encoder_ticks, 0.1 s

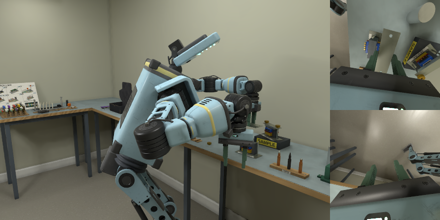R joints -41 61 83 135 91 -107 -45, 228 -504 171, 0 0 -100, -88 47 0, 49. L joints 117 13 -88 78 91 -93 6, 548 33 162, -1 0 -100, 86 51 -1, 37. Torso joints 414. Base. Camera -132 -1324 541, 14 97 -20, 99 -14 -1
1578,2741,2988,3579,3084,833,1532,49,3380,2196,1051,2932,3085,988,2113,37,414,0,0,2048

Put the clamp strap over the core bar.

1577,2740,2987,3580,3084,834,1533,49,3356,2139,1036,2853,3058,1016,2080,0,414,0,0,2048
